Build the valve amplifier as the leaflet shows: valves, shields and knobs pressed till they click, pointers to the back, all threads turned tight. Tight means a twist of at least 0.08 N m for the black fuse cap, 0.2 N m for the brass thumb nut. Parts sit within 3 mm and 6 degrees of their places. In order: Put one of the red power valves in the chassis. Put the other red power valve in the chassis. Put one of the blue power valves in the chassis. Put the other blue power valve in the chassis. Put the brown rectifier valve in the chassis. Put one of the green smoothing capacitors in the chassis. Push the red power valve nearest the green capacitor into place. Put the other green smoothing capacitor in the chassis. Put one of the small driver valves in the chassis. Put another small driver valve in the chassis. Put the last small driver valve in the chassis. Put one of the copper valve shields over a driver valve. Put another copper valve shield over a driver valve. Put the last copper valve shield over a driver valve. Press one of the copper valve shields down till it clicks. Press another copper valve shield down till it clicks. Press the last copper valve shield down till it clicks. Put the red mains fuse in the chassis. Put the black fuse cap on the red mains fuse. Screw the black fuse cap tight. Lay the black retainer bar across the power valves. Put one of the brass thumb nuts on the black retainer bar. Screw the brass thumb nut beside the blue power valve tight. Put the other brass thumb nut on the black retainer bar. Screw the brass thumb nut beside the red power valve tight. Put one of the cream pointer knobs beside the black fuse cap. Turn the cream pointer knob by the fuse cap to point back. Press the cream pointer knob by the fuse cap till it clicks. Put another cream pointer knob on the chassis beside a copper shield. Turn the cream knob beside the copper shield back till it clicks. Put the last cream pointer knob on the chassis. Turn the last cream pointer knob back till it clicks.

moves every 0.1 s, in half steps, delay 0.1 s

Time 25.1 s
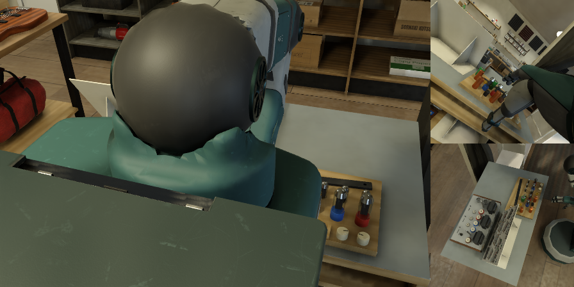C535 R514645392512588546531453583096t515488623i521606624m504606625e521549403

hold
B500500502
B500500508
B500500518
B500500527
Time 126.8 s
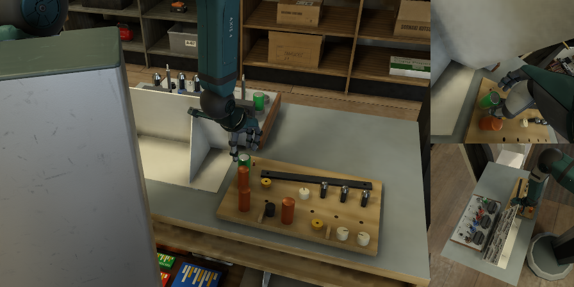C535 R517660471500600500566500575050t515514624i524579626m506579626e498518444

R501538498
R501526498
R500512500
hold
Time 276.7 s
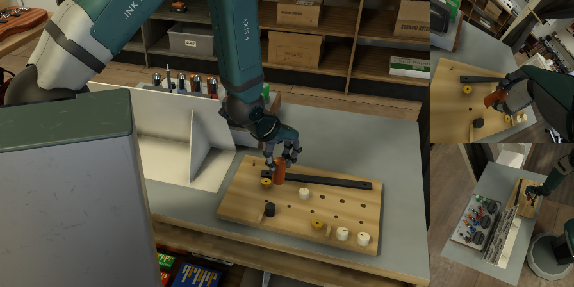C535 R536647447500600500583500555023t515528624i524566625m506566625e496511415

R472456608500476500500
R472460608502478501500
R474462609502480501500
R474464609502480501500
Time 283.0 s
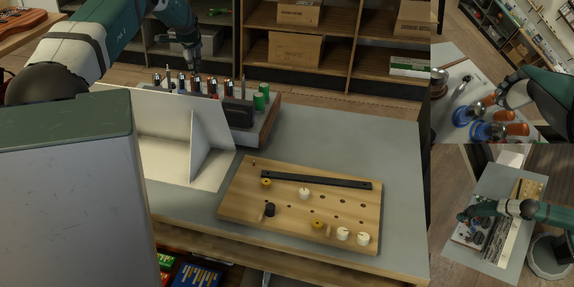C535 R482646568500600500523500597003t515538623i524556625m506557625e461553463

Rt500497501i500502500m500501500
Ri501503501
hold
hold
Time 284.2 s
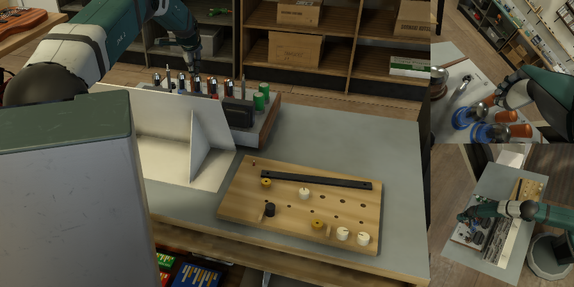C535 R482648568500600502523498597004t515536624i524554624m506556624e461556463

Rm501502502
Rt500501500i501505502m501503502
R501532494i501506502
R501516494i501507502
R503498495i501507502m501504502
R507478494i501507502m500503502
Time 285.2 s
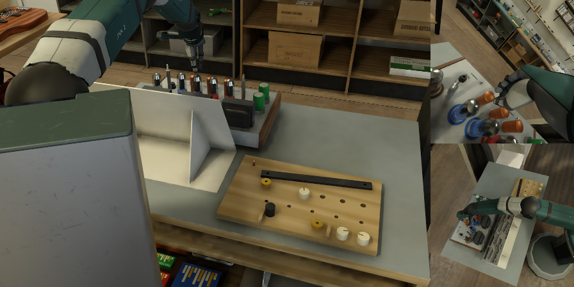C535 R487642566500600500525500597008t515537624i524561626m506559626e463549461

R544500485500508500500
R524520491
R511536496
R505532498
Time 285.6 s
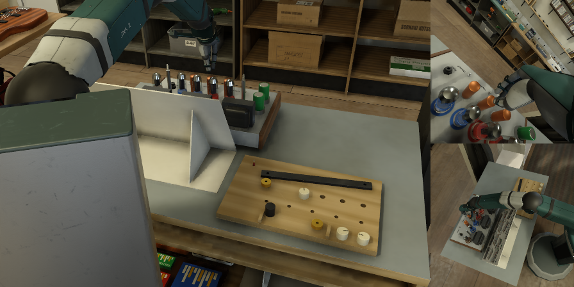C535 R496642563500600501530499595005t515537624i524557626m507557626e467548460

R503516499
hold
hold
hold
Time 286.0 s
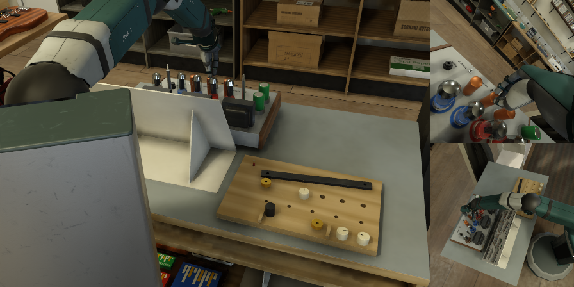C535 R497646563500600500530500595005t515537624i524557626m507557626e467551461

R499508502
R500514500
R498520499
R500524500
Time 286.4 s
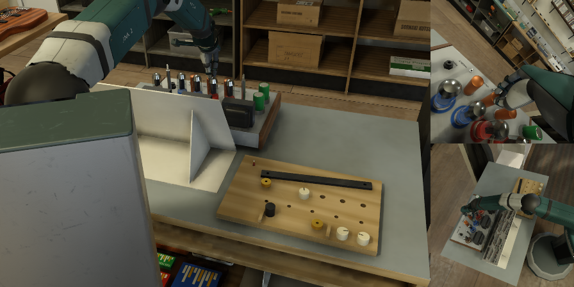C535 R497648563500600500530499595005t515537624i524557626m506557625e467552461

R499530497
R500536496i500501500
hold
Rm500502501
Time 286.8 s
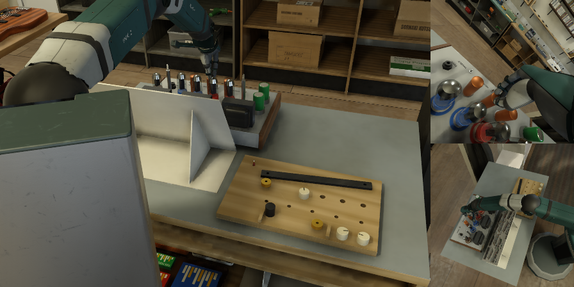C535 R497648563501600502531498595004t515536624i524556625m506555625e467553461

R500534496i500502501m500503501
hold
R500532496t501501500
R500518496m500503501
R503500495i500503502m500503502
R513478491497502501500
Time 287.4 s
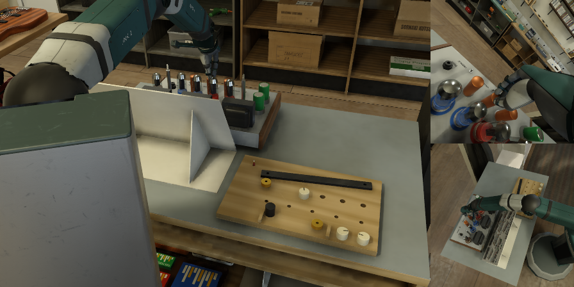C535 R496648563501600502531498595005t515537624i524556625m506556625e467553461

R530460488497506501500
R553462481500508500500i500499499m500499499
R569482475500510500500
R556512480500508500500
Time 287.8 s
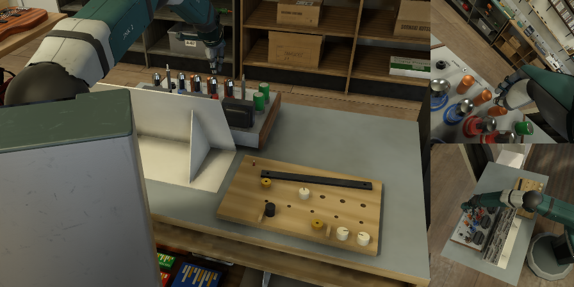C535 R503642561500600501534499594006t515537624i524558626m506558626e470548459

R532528488500506500500m500499500
R513526495
R504512500
hold
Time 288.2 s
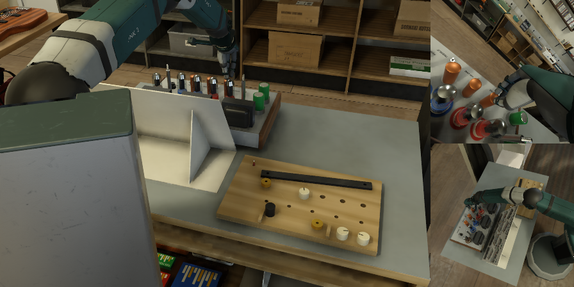C535 R510646558500600500538500592005t515537624i524557625m506557625e474550458

hold
hold
R500508500
R500516500
R498522499
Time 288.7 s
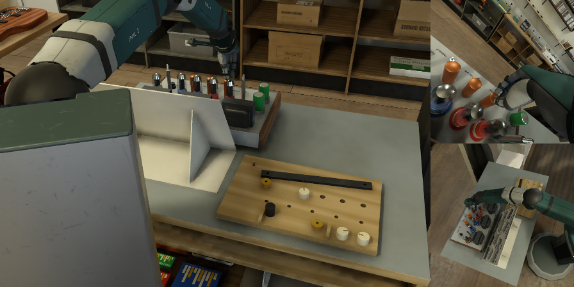C535 R511647558500600501538499592005t515537624i524557625m506557625e474551458

R499522497
R499530497497500501500
R499536497
Rm501502501
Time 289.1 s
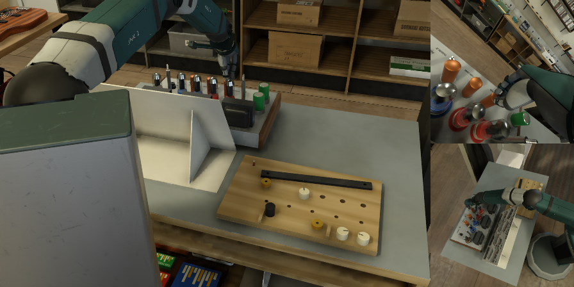C535 R511648558501600502538498592004t515537624i523556625m506556625e474553459

Ri501502501
Rt499500500
Rm500503501
Ri501503502
R498522495t499501500m500504502
R498508495
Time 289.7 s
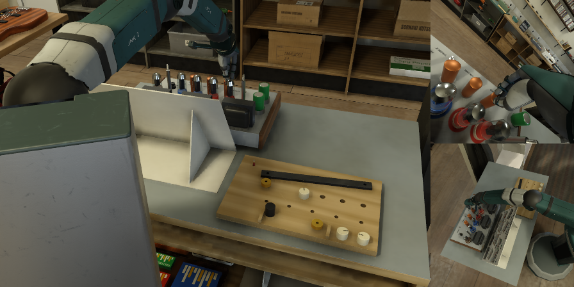C535 R511648558501600502538498592005t515536624i524555625m506556625e474554459

R497482496
R499454497i501504501
R500446500i500501500m500499500
R501460498i499499499m500498499
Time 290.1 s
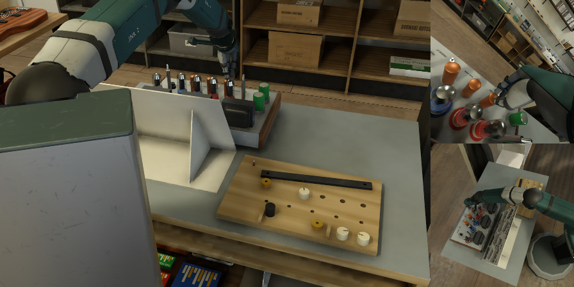C535 R511644558500600500538500592007t515537624i525558626m507559626e473549458

R500482500i499498499
Rt501500500
hold
hold
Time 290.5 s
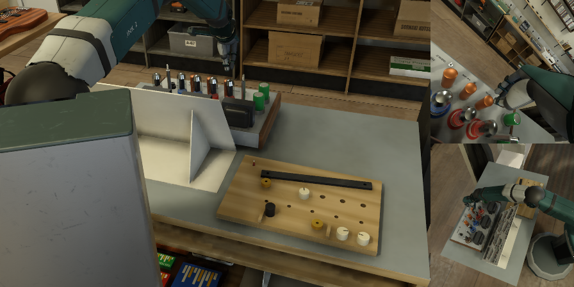C535 R511639558500600500538500592005t515537624i524557626m507557626e473545457

Rt500498500i500502500m500499499
Rt499488502i500514503m499494494
Rt499473503i497530503m498484475
Rt500461500i495537500m499486460
Rt501467498i493532496m501495461
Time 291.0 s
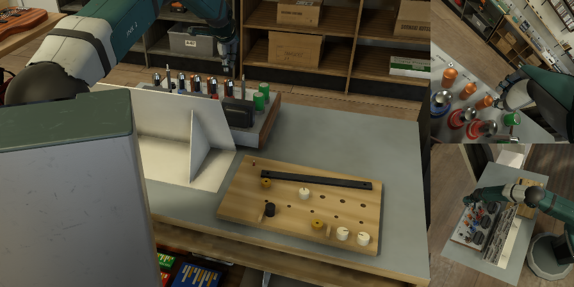C535 R511639558500600500538500592021t514525627i523573629m505548615e473545457

Rt501477496i495519495m501501477
Rt500488497i496509497m501501492
Rm500501496
hold
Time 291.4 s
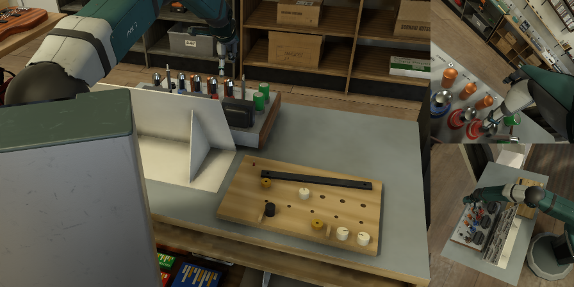C535 R511639558500600500538500592065t515492624i517601625m506542577e473545457

hold
R505486494t500511501i500489501
R512474484499498497500
R532466460499496493500t500514501i500487501
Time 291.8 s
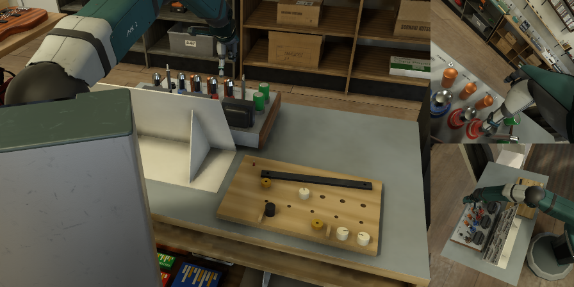C535 R511638557500600500538500592067t515491624i515602625m506543574e473544457

R549466437499496488500t500512500i500487500
R560470422497496488500t500512500i500487500
R565478418495496487500t500512500i500488500
R567486417494496484500t500511500i500488500
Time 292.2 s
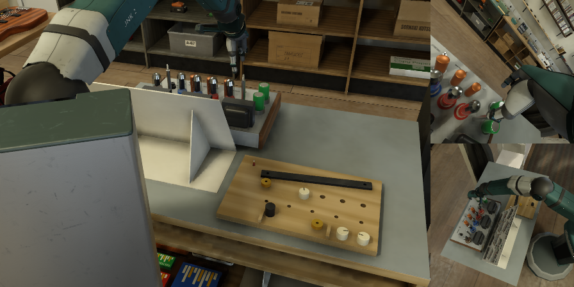C535 R520631545508600499536498593041t515508625i515584625m506543574e476532451

R570490416494496484500t500510500i500488500
R570496416493496486500t500509500i500488500
R563504421493496486500t500509500i500490500
R547516442495498491500t500510500i500495500
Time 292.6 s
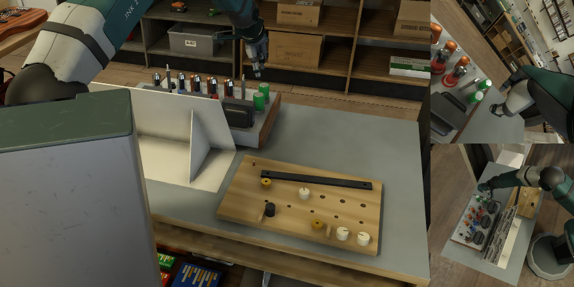C535 R535628528519598496532498595021t515520625i515569625m506543574e481523442

R530522463496500494500t500502499i500497499
R517518483t501505498i501492498m500500498
R507510494t500501500i500499500m500501500
Rt500505499i500497499m500500499
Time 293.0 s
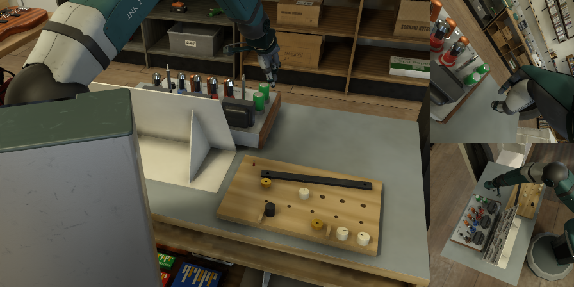C535 R542632519524597494531498595010t515528624i516562625m506543574e485523440

Rt500508499i500495499m500500497
Rt500501501i500502501m500500501
Rt500500501i500501500
Rt499497501i499504501
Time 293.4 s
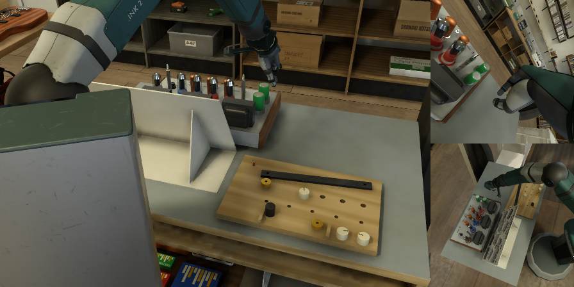C535 R542632519524597494532498595002t515534623i516558624m506543572e485523440

Rt500499500 B493500504
Rt500499500 B480500510
B465499516
B453499521
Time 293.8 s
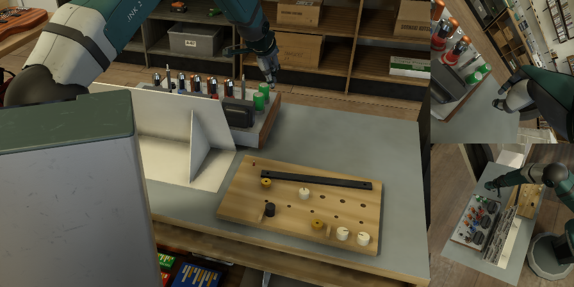C535 R541633518524597494530499595007t515531624i515562625m506544574e484523437

B445499525
R498500499 B440499528
B438498530
B441498529
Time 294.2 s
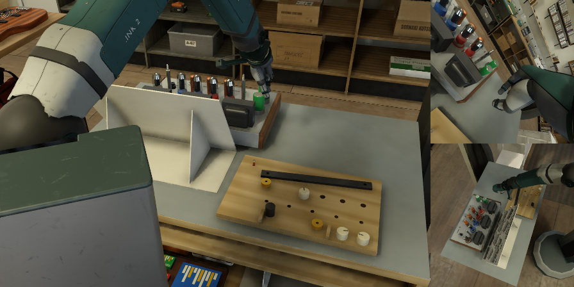C535 R534633502524597496523498597007t515531624i515562625m506544574e484523418

B447499525
B456499519
B468500515
R501500503 B482500508
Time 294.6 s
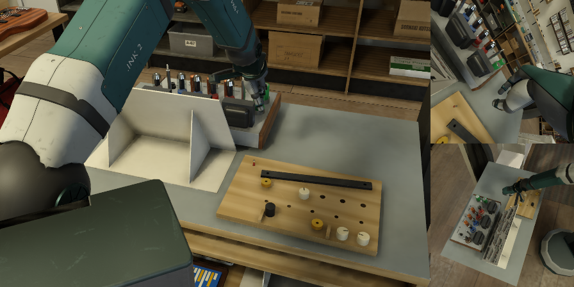C535 R529632487525597498516498599007t515531624i515562625m506544574e485523399

hold
hold
R499502502
hold
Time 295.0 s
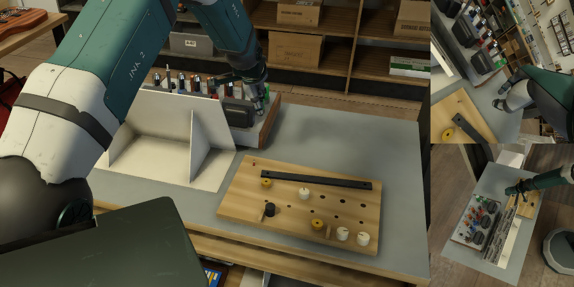C535 R528632482525597498514498599007t515531624i515562625m506544574e486523395

hold
hold
hold
R500514496
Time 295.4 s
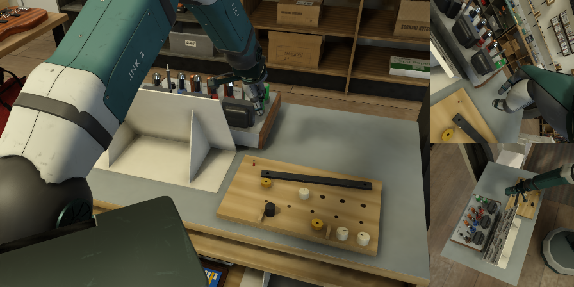C535 R528632482525597498514498599007t515531624i515562625m506544574e486523395

R500534491
R500562487
R499582484
R495584491
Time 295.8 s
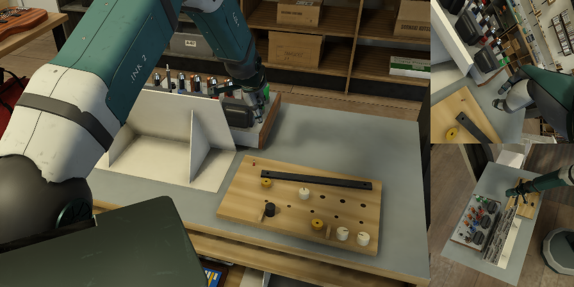C535 R528639481525597498515498599007t515531624i515562625m506544574e487526396

R490570502500498500500
R486554511
R487540514500498500500
R493522510500498500500
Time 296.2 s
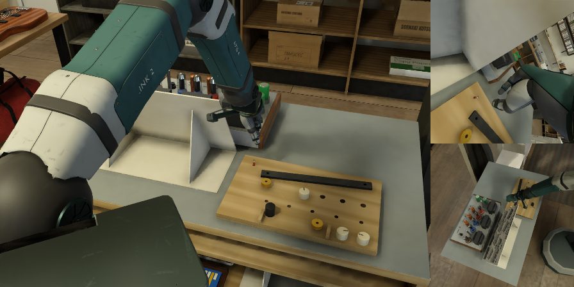C535 R527654480525597498514499599007t515531624i515562625m506544574e488537401

R496508503
R499502502
hold
R500500500
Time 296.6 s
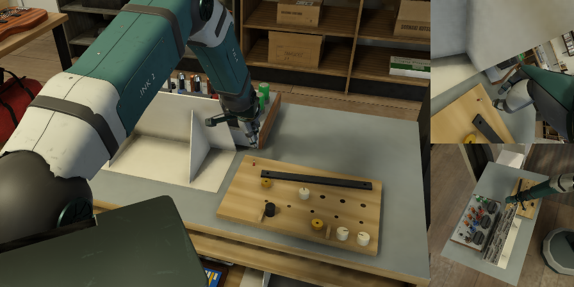C535 R525658482525597498513499599007t515531624i515562625m506544574e488540402

hold
hold
hold
R500514500
R500532500
